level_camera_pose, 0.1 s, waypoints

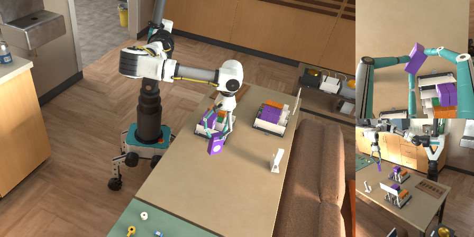R 238 820 921, -1 100 -7, -43 6 90, 43, tips 0 -17 195, 32 10 199, -32 10 199. Base. Camera 1781, 5 63 78, 100 -8 0
R560705480499600493457506590043t500500500i500500500m500500500 B500500500

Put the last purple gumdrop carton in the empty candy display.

R564701501499600491422505562028t500503499i474493494m526494493
